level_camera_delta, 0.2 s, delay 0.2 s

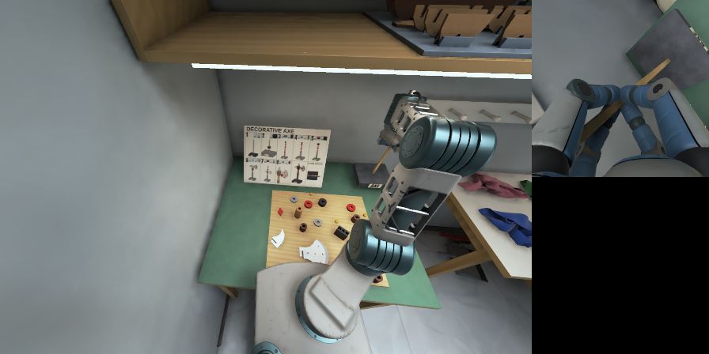R 544 487 598, 47 79 39, -88 43 19, 5, tips 0 -11 157, 11 0 156, 0 13 157, -11 0 157. Base. Camera 771, 0 77 64, 100 0 0

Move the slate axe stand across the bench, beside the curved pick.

R486483473498496496495t500526482i465500473m500463472r535500472 B500500500
